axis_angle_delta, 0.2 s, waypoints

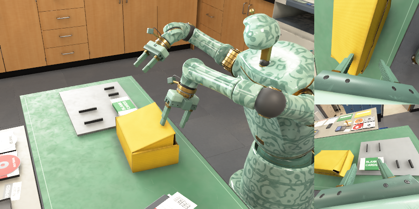R 632 -284 964, 80 17 -58, 21 -98 0, 60. L 638 53 879, 36 0 -93, -93 0 -36, 74. Base. Camera 1117 1030 1582, -34 -80 -50, -92 39 0

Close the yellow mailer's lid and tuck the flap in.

right position: 0.0 0.0 0.0
left position: -0.3 0.0 -2.8; rotation: 0.07 -1.00 0.03 5.3; gripper: 7.4
base: 0.0 0.0 0.0
